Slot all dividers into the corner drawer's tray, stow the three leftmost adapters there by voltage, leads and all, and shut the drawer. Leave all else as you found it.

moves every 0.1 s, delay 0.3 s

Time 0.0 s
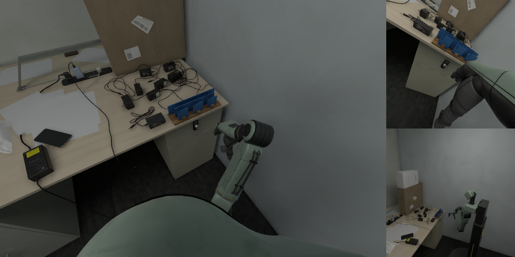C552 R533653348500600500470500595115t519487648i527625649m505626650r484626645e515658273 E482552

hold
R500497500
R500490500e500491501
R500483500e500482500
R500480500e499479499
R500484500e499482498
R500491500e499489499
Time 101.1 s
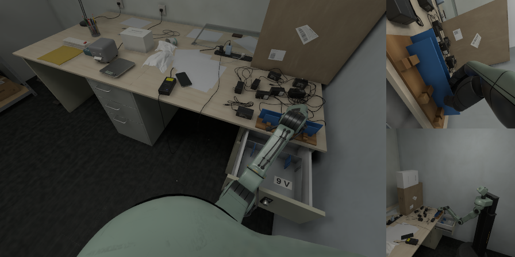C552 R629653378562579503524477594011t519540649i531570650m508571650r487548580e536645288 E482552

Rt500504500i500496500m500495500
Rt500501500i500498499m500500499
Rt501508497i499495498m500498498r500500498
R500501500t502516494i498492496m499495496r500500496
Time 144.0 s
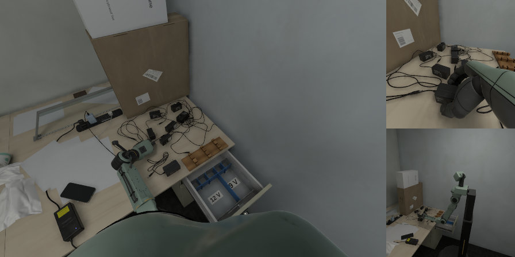C551 R422708385467583545581500559056t519519649i530594650m508594650r487548580e470659269 E461550

Rt500496500i500496500m500501500
Rt501509498m500496498r500500498
Rt502522494i499493498m500491496r500500496
Rt503532491i499489497m500486495
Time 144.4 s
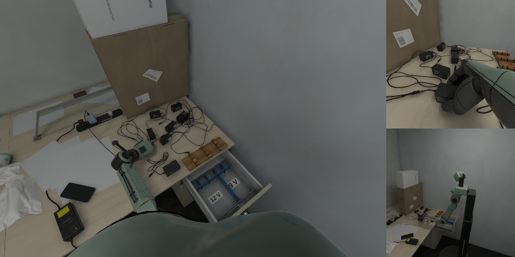C551 R422708385467583545581500559038t519526649i531583650m508584651r487548580e469659269 E461550

Ri499487496r500500496
Rt502530491i498485496m499484495r500500497
Rr500500497
Rr500501497
hold
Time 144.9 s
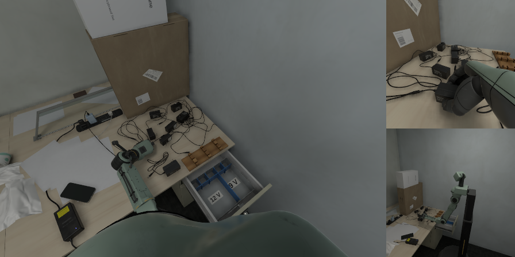C551 R422708385467583545581500559036t520529648i531584650m509584649r487548576e470659269 E461550

Rt503530491r500501497
R499498500501500499500
R498495499503501498500r500501497
R498490499504501497500
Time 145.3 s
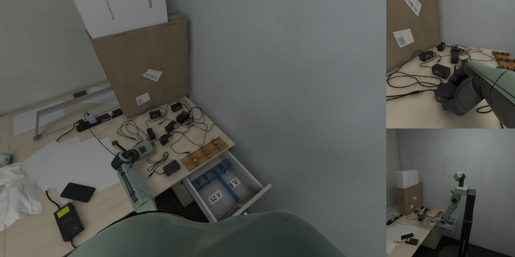C551 R422708385467583545581500559036t519529648i530583650m508584650r487549572e469659269 E461550

R499484499503501497500
R499475499503502497500r500501499
R499466499504502497500
R500458499504501497500
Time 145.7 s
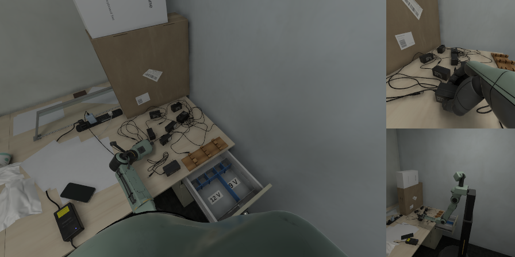C551 R421706384469582548581496558036t519528648i530583650m508584650r487550569e469659268 E461550

R501453499504501498500
R501451500504502498500
R502451500504502498500
R503451500505502498500
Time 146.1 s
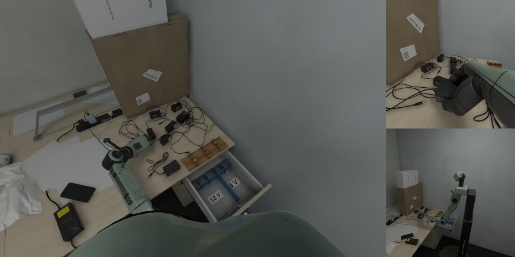C551 R422691384475581554582489556036t519528648i530583650m508584650r487551568e468659268 E461550

R504452501505502498500
R505452501505502498500
R507452502505502498500
R507453502504503498500
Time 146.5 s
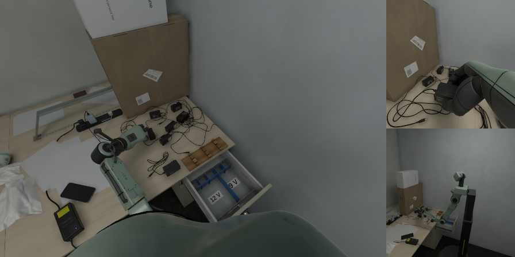C551 R423669384478577560583483553036t519528648i530583650m508584650r487551568e466658269 E461550

R508452502504503498500
R508452502505503498500
R509452502505503498500
R509452502504502497500
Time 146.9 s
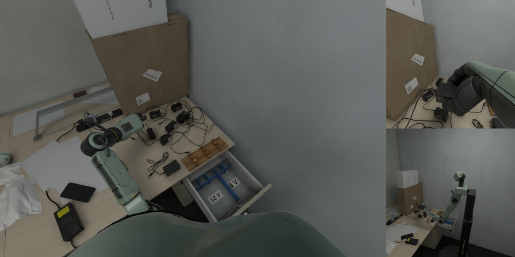C551 R425650385482574565584477549036t519528648i530583650m508584650r487551568e462655273 E461550

R509453503503502497500
R509458502503503498500
R507465502503503498500
R504475501503503497500
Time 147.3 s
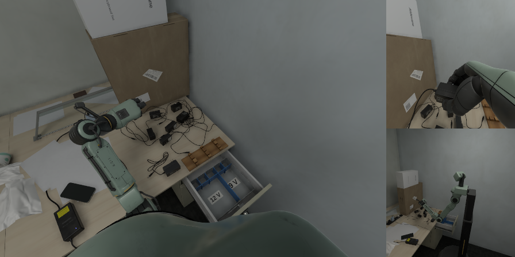C551 R430626386488570571585471544036t519528648i530583650m508584650r487551568e457651279 E461550

R502484500503502497500
R501491500
R500497500501501500500
hold
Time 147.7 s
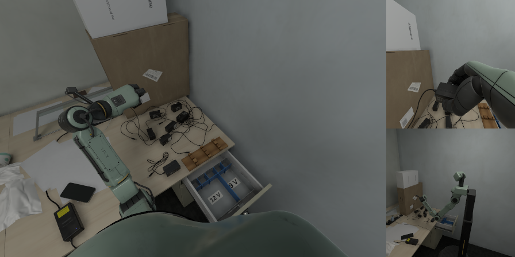C551 R433611387493567573586467539036t519528648i530583650m508584650r487551568e452646285 E461550

R500500500
hold
hold
hold
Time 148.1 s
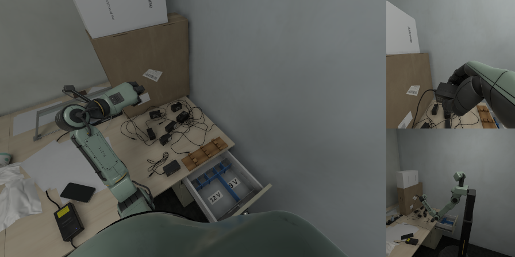C551 R433608387495566575586464537036t519528648i530583650m508584650r487551568e451646285 E461550

R501500500
hold
hold
hold
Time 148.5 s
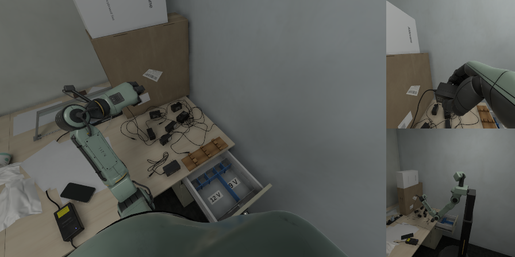C551 R433608387495566575586464537036t519528648i530583650m508584650r487551568e451646285 E461550

hold
hold
hold
hold
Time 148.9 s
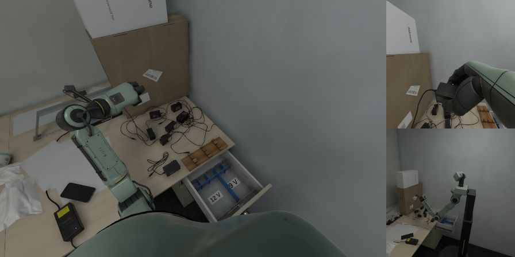C551 R434608387495566575586464537036t519528648i530583650m508584650r487551568e451646285 E461550

R502487500501501499500
R505474501502502498500
R507464502502503498500
R510457502503503498500
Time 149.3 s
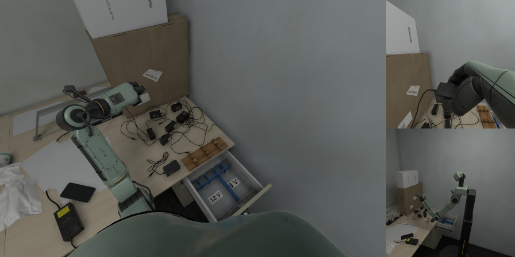C551 R434608387495566575586464537036t519528648i530583650m508584650r487551568e451646285 E461550

R510454502503503498500
R510454503503503497500
R510454503503503497500
R510454503503503498500
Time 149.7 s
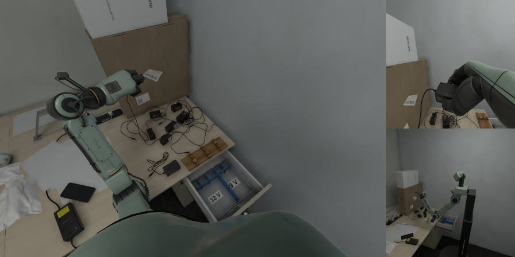C551 R437593388500563577586460532036t519528648i530583650m508584650r487551568e447640291 E461550

R509454503504503498500
R510454502504503498500
R510455502504503498500
R509455503504503498500
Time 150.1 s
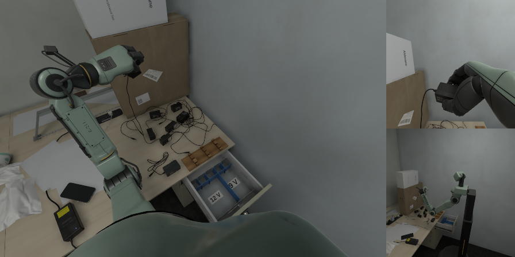C551 R441575389506561579586456527036t519528648i530583650m508584650r487551568e441629300 E461550

R508455503504503497500
R508454502504503497500
R508454502504502497500
R508453502504502497500
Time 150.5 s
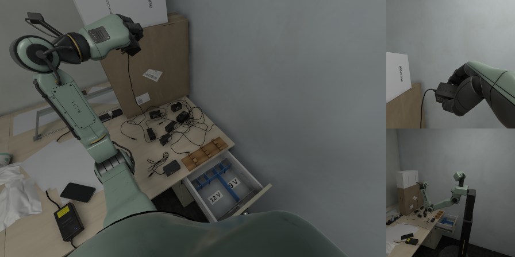C551 R446552391512556582585452520036t519528648i530583650m508584650r487551568e437616308 E461550

R508453502504503497500
R507454502504502497500
R506454502503502497500
R505453501503502497500
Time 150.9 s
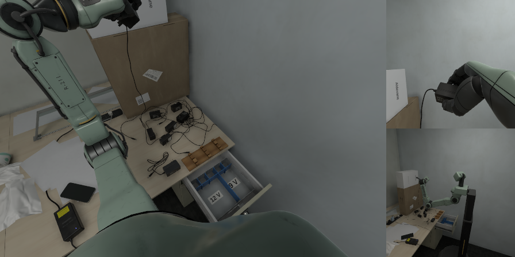C551 R449533392517551584584447515036t519528648i530583650m508584650r487551568e433602315 E461550

R504452501503502497500
R503452501503502497500
R502452500503502497500
R501452500503502497500
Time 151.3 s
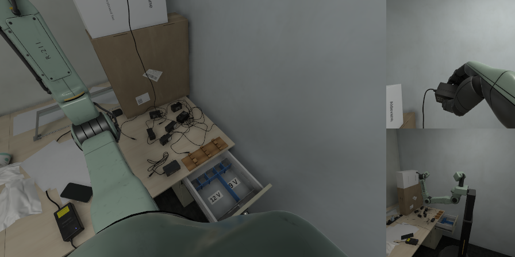C551 R453510393523546586581443509036t519528648i530583650m508584650r487551568e431586320 E461550

R500453500503502497500
R500452499503501497500
R499453499504501497500
R499453500504501496500
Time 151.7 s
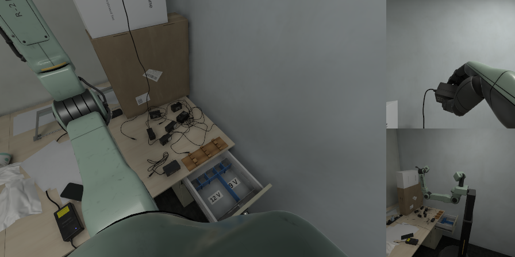C551 R454488394529542586579439504036t519528648i530583650m508584650r487551568e430568322 E461550

R500453500504500495500
R501454500505500495500
R501455500506500495500
R501455500507500494500
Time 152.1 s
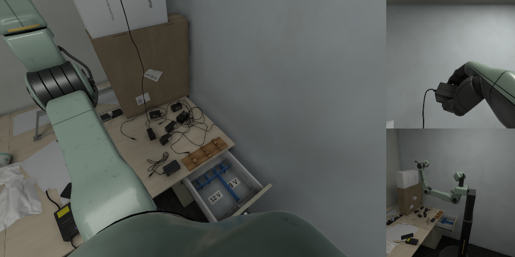C551 R454467394533537587576435499036t519528648i530583650m508584650r487551568e430550321 E461550

R502457500508499493500
R504460499508499493500
R506462496507500494500
R508462494507500495500
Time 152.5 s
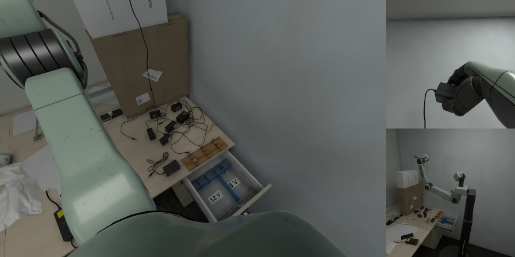C551 R455446394537527589570429493036t519528648i530583650m508584650r487551568e433535319 E461550

R510461491507501495500
R511463488506502496500
R512474486504502497500t502530491i499486496
R513485483503503498500
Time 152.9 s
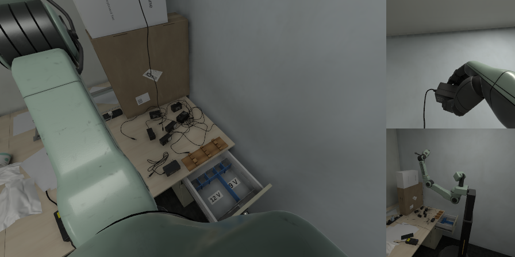C551 R456430393539516591564424486036t519528648i530583650m508584650r487551568e437525318 E461550

R514494482503504500500
R515499480502506501500
R517500477500507502500
R518500473500507503500
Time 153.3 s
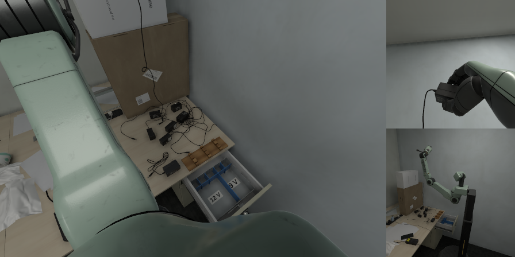C551 R462415387543507590559422478036t519528648i530583650m508584650r487551568e439519316 E461550

R521499470500507504500
R522499469500508504500
R525500467500509504500
R526500466500508504500
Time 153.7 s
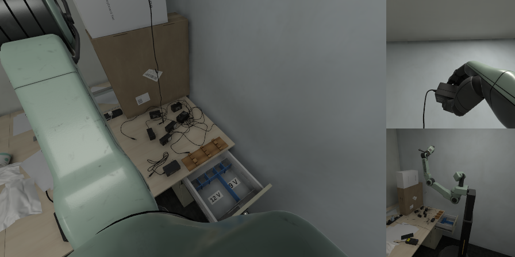C551 R470415376551507586559424472036t519528648i531583649m508584650r487551568e438520316 E461550

R528500464501508504500
R530500463502508504500
R530501463502508503500
R530501464502509503500
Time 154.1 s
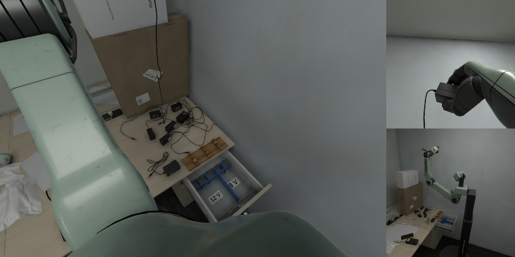C551 R480415363559510580559427465036t519528648i531583649m508584650r487551568e438520315 E461550

R530501465502509502500
R529502466503508502500
R528502468503508501500
R526501470503508500500
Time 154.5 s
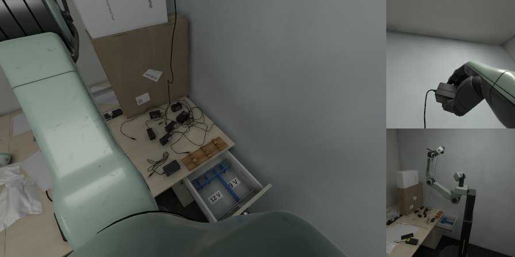C551 R495416345569512572558432455036t519528648i531583649m508584650r487551568e439519316 E461550

R524502473503508500500
R522502476504508500500
R519502478503508500500
R517502480503508499500
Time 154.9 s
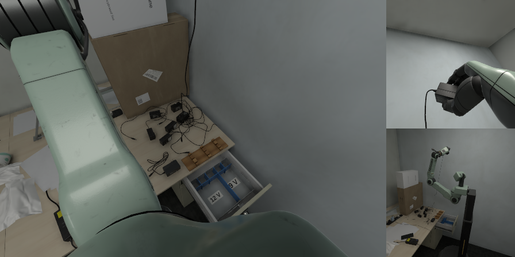C551 R508417330576510564553435446036t519528648i531583649m508584650r487551568e442519318 E461550

R515501483503507499500
R514501485502507500500
R512500487501507500500
R509500489501506500500
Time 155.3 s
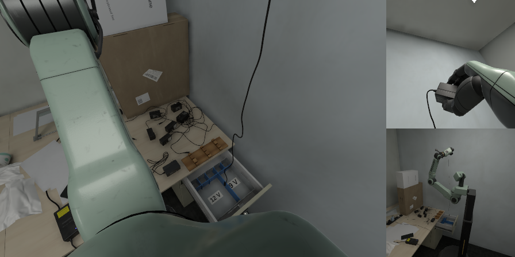C551 R517417319583506555546438437036t519528648i531583649m508584650r487551568e447520322 E461550

R507500491501505502500
R505500492501505503500
R502503494500505503500
R500509497499504504500
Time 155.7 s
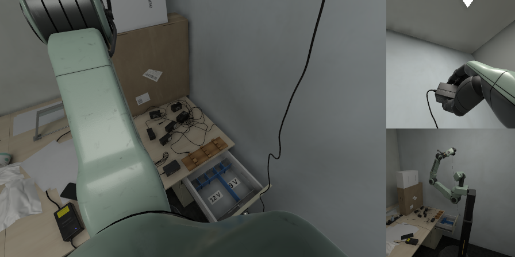C551 R523418313588505546539439431036t519528648i531583649m508584650r487551568e452520324 E461550

R498522500499503505500
R497532501499502506500
R497522501t504530491
R499507500
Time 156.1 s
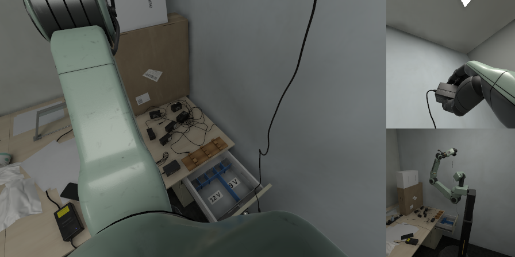C551 R524420310591510540538441429036t519528648i531583649m508584650r487551568e453519324 E461550

R501500498500501501500
hold
hold
hold
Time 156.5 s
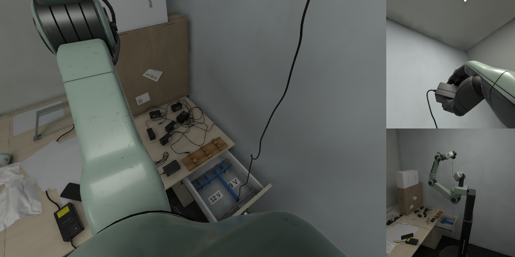C551 R523429310591514538539442428036t519528648i531583649m508583650r487551568e451525326 E461550

hold
hold
R499499500
hold
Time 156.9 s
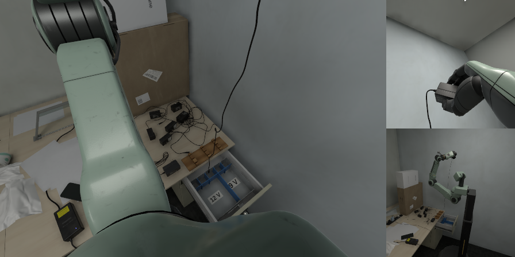C551 R523429310591515538539443428036t519528648i531583649m508583650r487551568e451525326 E461550

hold
R500500500
hold
hold
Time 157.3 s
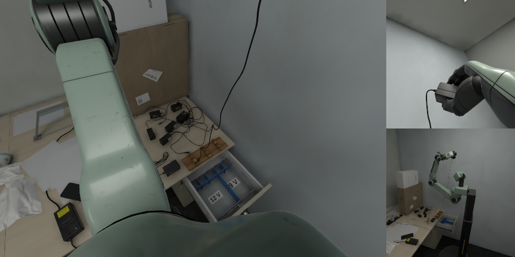C551 R523429310591515538539443428036t519528648i531583649m508583650r487551568e451525326 E461550

hold
hold
hold
hold
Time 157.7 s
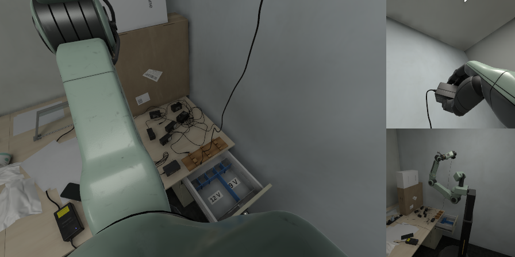C551 R523429310591515538539443428036t519528648i531583649m508583650r487551568e451525326 E461550

hold
hold
hold
hold
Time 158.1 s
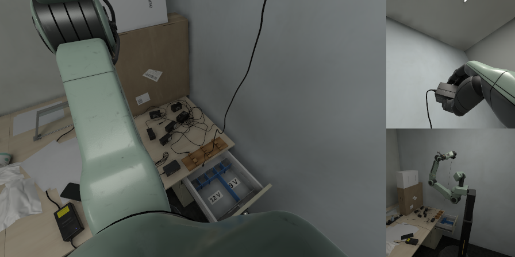C551 R523429310591515538539443428036t519528648i531583649m508583650r487551568e451525326 E461550

hold
hold
hold
hold
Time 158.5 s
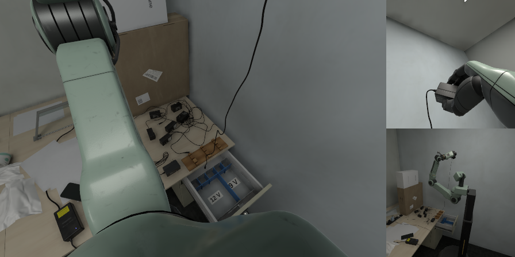C551 R523429310591515538539443428036t519528648i531583649m508583650r487551568e451525326 E461550

hold
hold
hold
hold
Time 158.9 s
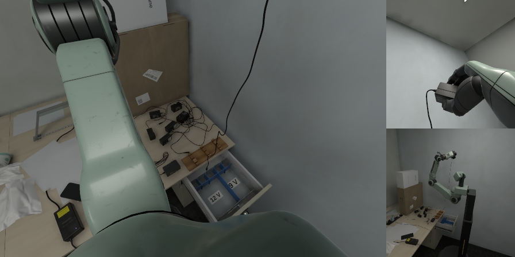C551 R523429310591515538539443428036t519528648i531583649m508583650r487551568e451525326 E461550

hold
hold
hold
hold
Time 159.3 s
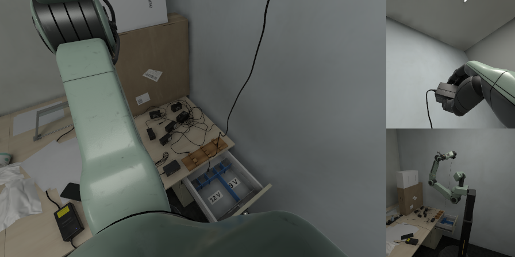C551 R523429310591515538539443428036t519528648i531583649m508583650r487551568e451525326 E461550

hold
hold
hold
hold
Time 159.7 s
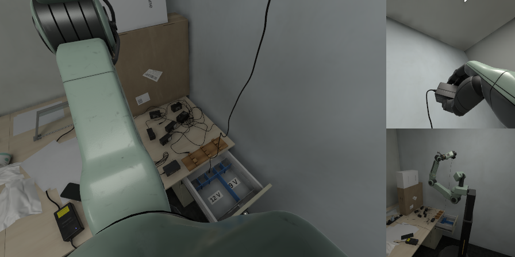C551 R523429310591515538539443428036t519528648i531583649m508583650r487551568e451525326 E461550

hold
hold
hold
hold
